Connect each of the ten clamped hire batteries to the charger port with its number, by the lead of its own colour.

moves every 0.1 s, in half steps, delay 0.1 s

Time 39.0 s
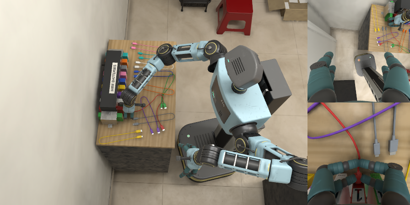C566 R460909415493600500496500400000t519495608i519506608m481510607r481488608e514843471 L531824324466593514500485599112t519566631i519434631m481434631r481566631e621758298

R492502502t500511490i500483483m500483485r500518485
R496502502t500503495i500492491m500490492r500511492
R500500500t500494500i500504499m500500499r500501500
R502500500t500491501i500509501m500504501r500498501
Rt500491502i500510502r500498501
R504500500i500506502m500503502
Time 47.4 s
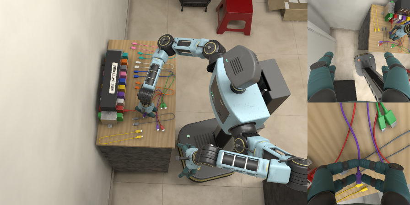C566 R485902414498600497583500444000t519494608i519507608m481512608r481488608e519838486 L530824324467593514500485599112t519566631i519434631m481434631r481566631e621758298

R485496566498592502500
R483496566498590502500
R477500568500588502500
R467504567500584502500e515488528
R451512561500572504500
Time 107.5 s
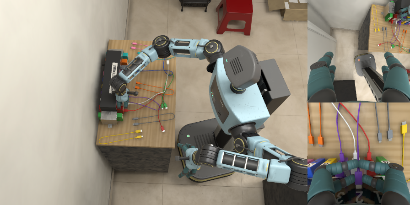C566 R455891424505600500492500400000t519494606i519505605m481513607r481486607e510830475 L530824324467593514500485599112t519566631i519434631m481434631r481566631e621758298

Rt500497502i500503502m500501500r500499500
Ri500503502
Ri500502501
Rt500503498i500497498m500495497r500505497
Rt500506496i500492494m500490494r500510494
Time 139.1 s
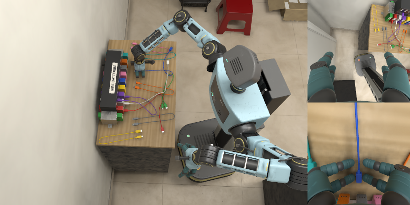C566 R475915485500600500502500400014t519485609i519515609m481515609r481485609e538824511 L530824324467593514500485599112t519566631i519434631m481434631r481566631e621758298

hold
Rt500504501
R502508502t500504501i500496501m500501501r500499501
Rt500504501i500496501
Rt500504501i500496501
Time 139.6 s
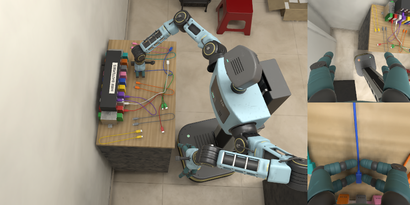C566 R475915485500600500502500400001t519492608i519509608m481513608r481487608e538824511 L530824324467593514500485599112t519566631i519434631m481434631r481566631e621758298

Rt500504501i500496501m500501501
Rt500505501i500496501
Rt500503500i500497500
Rt500501499i500497498m500497499r500503499
Rt500503497i500494496m500494497r500506497
Rt500504497i500493495m500493496r500507496
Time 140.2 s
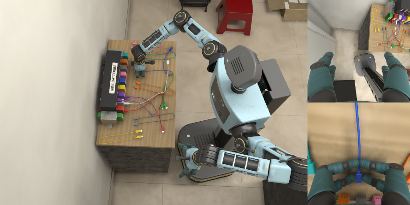C566 R476915485500600500502500400000t519494609i519507609m481513608r481487608e538824511 L530824324467593514500485599112t519566631i519434631m481434631r481566631e621758298

hold
hold
R502500500t500505497i500492495m500492496r500508496
R502492500i500491494m500492495r500508495
R502480500
R500468500
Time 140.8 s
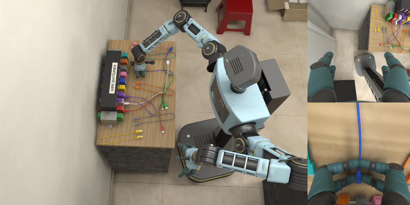C566 R475914485500600500502500400000t519494609i519507608m481512608r481488608e538823511 L529824324467593514500485599112t519566631i519434631m481434631r481566631e621758298

R502464500i500491494
R504468498
R502478500t500506496
hold
hold
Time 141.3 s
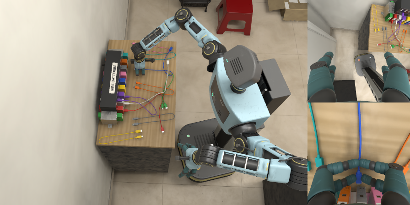C566 R476909485500600500502500400000t519494609i519507609m481512608r481488608e539821512 L530824324467593514500485599112t519566631i519434631m481434631r481566631e621758298

hold
hold
R500500482500494500500
R497502464500490502500
R495512448500484502500e474510483
R493522446500482500500e472516479
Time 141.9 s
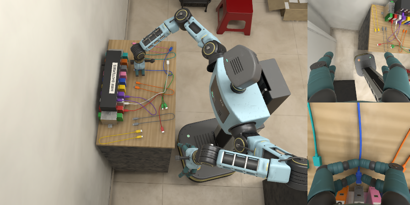C566 R475909482500600500506500400000t519494609i519507609m481512608r481488608e538822511 L530824325467593514500485599112t519566631i519434631m481434631r481566631e621758298

R495530458500486500500
R498530478
R502520492
hold
hold
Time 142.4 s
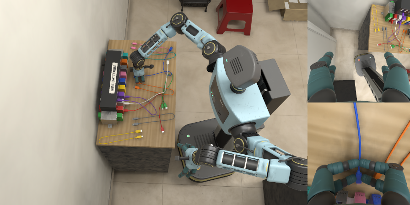C566 R474914475500600500513500401000t519494609i519507609m481512608r481488608e534825508 L530824324467593514500485599112t519566631i519434631m481434631r481566631e621758298

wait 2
Rt500504497i500493495m500493496r500507496
Rt500499498i500499497m500497498r500503498
Rt500492500i500506500m500502500r500498500
Rt500491501i500509501m500504501r500497501
Rt500492501i500509501r500497501
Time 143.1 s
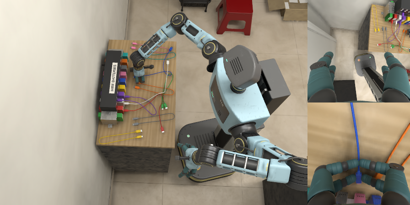C566 R474915475500600500513500401003t519490608i519509608m481513608r481486609e534825508 L530824324467593514500485599112t519566631i519434631m481434631r481566631e621758298

Ri500505501
Rt500499500r500499500
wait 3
R502496500
R502490500
R502478500
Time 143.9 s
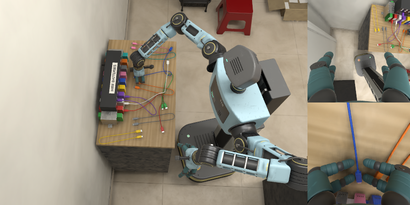C566 R474914475500600500513500401015t519485609i519516609m481516609r481484609e535825508 L530824324467593514500485599112t519566631i519434631m481434631r481566631e621758298

R502466500
R502442498500504500500
R502416498500514500500
R500396494500526500500
R498388486500538500500
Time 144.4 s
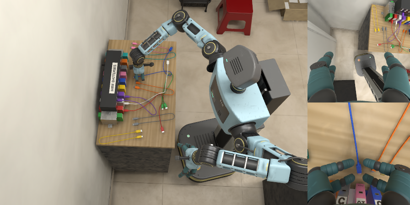C566 R474903475499600500509500400015t519485609i519516609m481516609r481484609e537820511 L530824324467593514500485599112t519566631i519434631m481434631r481566631e621758298

R491420472500544500500
R483484454500546500500
R479534448500538498500
R481552454500526500500
R489540468500514500500
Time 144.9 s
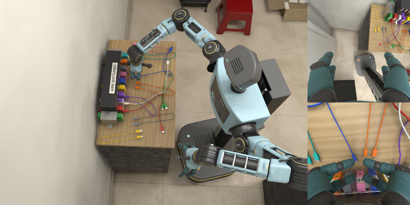C566 R471895468500600501479500402015t519485609i519516609m481516609r481484609e532823508 L530824324467593514500485599112t519566631i519434631m481434631r481566631e621758298

R498522484
hold
hold
hold
hold
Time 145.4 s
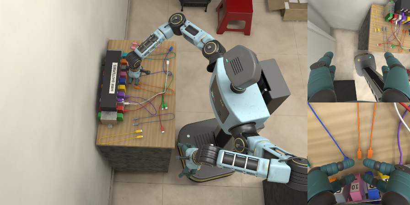C566 R470899465500600501475501403015t519485609i519516609m481516609r481484609e531824506 L530824324467593514500485599112t519566631i519434631m481434631r481566631e621758298

R510510496
R522522492498498500500
R536544489498496500500
R544560489498496500500
R536566491
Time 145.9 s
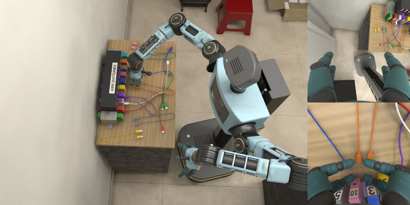C566 R473905464500600500476500403015t519485609i519516609m481516609r481484609e532826507 L530824324467593514500485599112t519566631i519434631m481434631r481566631e621758298

R522560494e498514494
R510546496e490510490
R502530498e492508492
R502516500
hold
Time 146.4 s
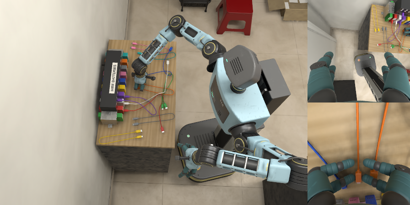C566 R477915463500600499477499403015t519485609i519516609m481514607r481484609e532828506 L530824324467593514500485599112t519566631i519434631m481434631r481566631e621758298

R502510500t500505500i500495500m500497502r500505500
hold
Rm500496501
Rt500504501i500496501m500501501r500498501
Rt500504501i500496501
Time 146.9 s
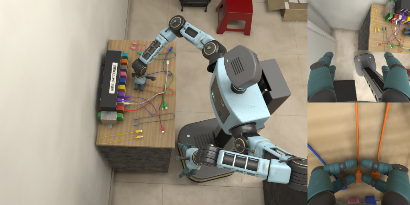C566 R477915462499600499477499403005t519490608i519511608m481512608r481487608e532828506 L530824324467593514500485599112t519566631i519434631m481434631r481566631e621758298

Rt500504501i500496501
Rt500504501i500496501
Rt500504501i500496501
Rt500504501i500496501
Rt500501499i500498499m500498499r500502499
Rt500502498i500495497m500495498r500505498
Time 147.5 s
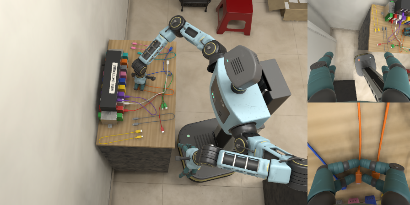C566 R477915462500600499477499403000t519495609i519508609m481513609r481485609e532828505 L530824324467593514500485599112t519566631i519434631m481434631r481566631e621758298

Rt500504497i500493495m500493496r500507496
hold
hold
R504500502t500505497i500492495m500493496r500507496
R504492502i500491495m500492496r500508496
R502480502
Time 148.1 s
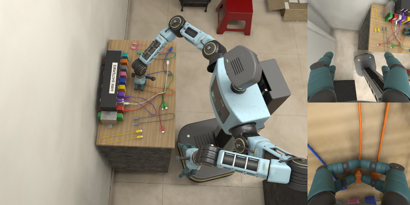C566 R477915462500600499477499403000t519495608i519508608m481511608r481487608e532828506 L530824324467593514500485599112t519566631i519434631m481434631r481566631e621758298

R502468502m500492495
R502464500
R504468500
R502480500
hold
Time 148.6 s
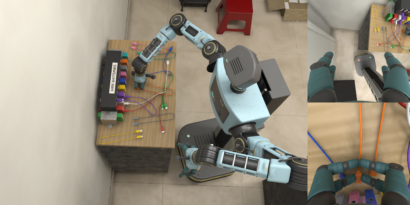C566 R477909463500600499477499403000t519495609i519507609m481511608r481487608e533825507 L530824324467593514500485599112t519566631i519434631m481434631r481566631e621758298

hold
hold
Rr500508495
hold
R502492502500498500500
R502480508
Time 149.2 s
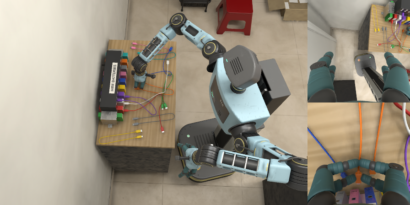C566 R477908463500600499477499403000t519495609i519507609m481511608r481487608e533825507 L530824324467593514500485599112t519566631i519434631m481434631r481566631e621758298

R501470528500494502500
R503466556502488502500
R504470586502482504500
R506476606502478506500
R496490614502478506500
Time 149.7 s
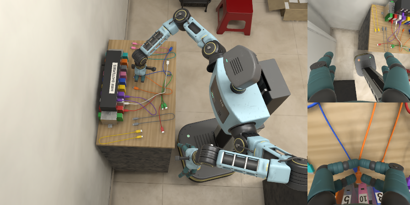C566 R477903476498600500486500401000t519495609i519507609m481511608r481487608e540819513 L530824324467593514500485599112t519566631i519434631m481434631r481566631e621758298

R480504610502480504500
R466518587502486502500
R457530557
R459532529
R466528511
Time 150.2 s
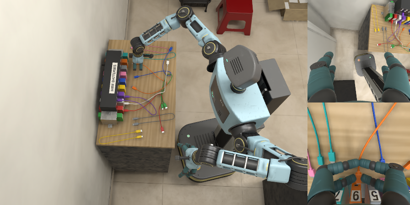C566 R470906493496600500496500400000t519495609i519507609m481511608r481487608e540820513 L529824325467593514500485599112t519566631i519434631m481434631r481566631e621758298

R478518504
hold
hold
R500500498500500502500
hold
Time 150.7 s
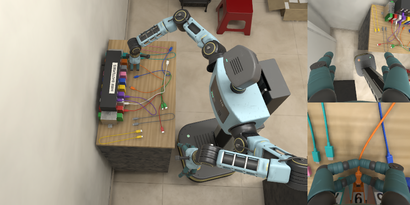C566 R467909494496600500496500400000t519495609i519507609m481511608r481487608e537822511 L530824325467593514500485599112t519566631i519434631m481434631r481566631e621758298

hold
hold
R498498500
R496498500500502500500t500507495i500489492m500490493r500510493
R492498500t500507494i500489491
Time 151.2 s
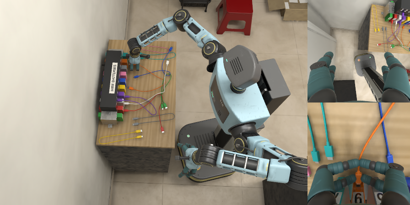C566 R467909494496600500496500400000t519495609i519507609m481511608r481487608e537822511 L530824324467593514500485599112t519566631i519434631m481434631r481566631e621758298

R492498500m500489492
R492498500r500511492
R492498498
hold
R492500500
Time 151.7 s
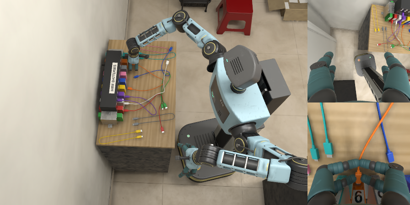C566 R465909494496600500495500400000t519495608i519507608m481511608r481488608e536823510 L530824324467593514500485599112t519566631i519434631m481434631r481566631e621758298

hold
hold
hold
hold
R492500500
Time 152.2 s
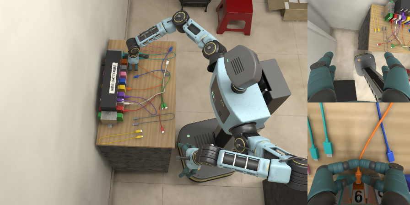C566 R465909494495600500495500400000t519495608i519507608m481511608r481488608e536823510 L530824324467593514500485599112t519566631i519434631m481434631r481566631e621758298

R490500500t500511491i500484486m500485487r500516487
R488500500t500513488i500481481m500481482r500519483
R486500500
R484502500i500481481r500519483
R482502500
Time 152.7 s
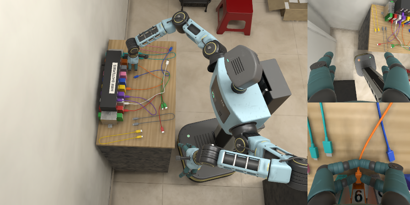C566 R465909494495600500495500400000t519495608i519506608m481510608r481488607e535824509 L530824324467593514500485599112t519566631i519434631m481434631r481566631e621758298

hold
hold
hold
hold
R494500498t500511489i500483483m500483485r500517485
R496500498t500503495i500492492m500490493r500511493
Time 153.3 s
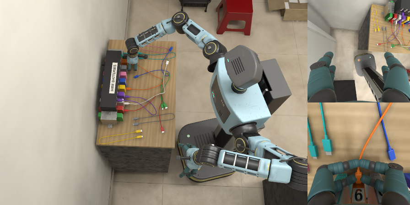C566 R464909494495600500495500400000t519495608i519506608m481510607r481488607e534824509 L530824324467593514500485599112t519566631i519434631m481434631r481566631e621758298

R500498498t500494500i500503499m500500499r500501500
R502498498t500491501i500508501m500504501r500498501
Rt500491502i500509502m500504502r500498502
Rr500499501
R504496498t500498501i500503501
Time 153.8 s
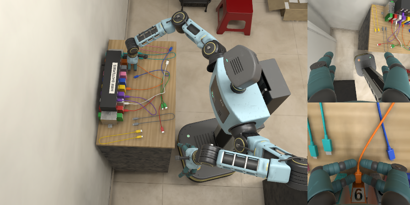C566 R464909494495600500495500400011t519486609i519513609m481514609r481485609e535824509 L529824325467593514499485599112t519566631i519434631m481434631r481566631e621758298

R506490498
R508478498t500501500
R512462498t500500499i500501500m500501500r500499500
R516436498500496500500
R520412496500492498500t500499500
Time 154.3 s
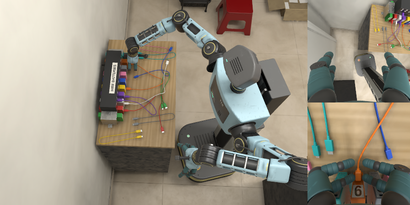C566 R465905493495600500495500400014t519485609i519515609m481515610r481485610e537821511 L530824325467593514500485599112t519566631i519434631m481434631r481566631e621758298

R522396486500484498500
R523396470500478496500
R513434442500474494500r500500499
R500482418500472494500e466506481
R492532416500474494500e455522471
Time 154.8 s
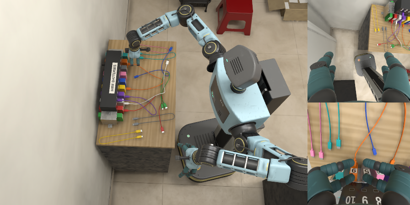C566 R469887487497600500509500400015t519485609i519516609m481516610r481484609e539817513 L530824325467593514500485599112t519566631i519434631m481434631r481566631e621758298

R491562430500478496500
R497568454500484498500
R501556472
R502532486
R502514494500498500500
